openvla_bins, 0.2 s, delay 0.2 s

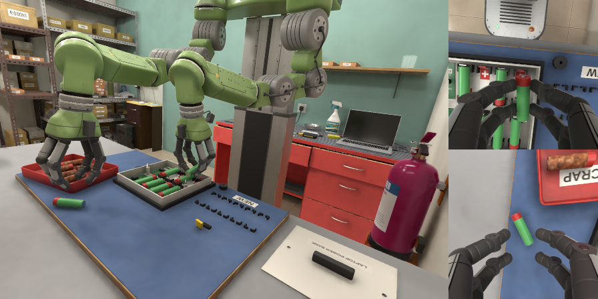R -330 62 499, -18 97 19, 43 -10 90, 32, tips 19 -24 147, 18 24 147, -18 24 147, -18 -24 147. L -80 50 638, 1 91 41, 84 22 -50, 13, tips 19 14 146, 18 -14 146, -18 -14 145, -18 15 146. Base. Camera 314, 9 -96 -28

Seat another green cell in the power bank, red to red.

128 128 128 128 128 128 65 128 128 128 128 128 128 128 128 128 128 128 128 128 128 128 128 128 128 0 128 128 128 128 128 128 128 128 128 128 128 128 128 128 128
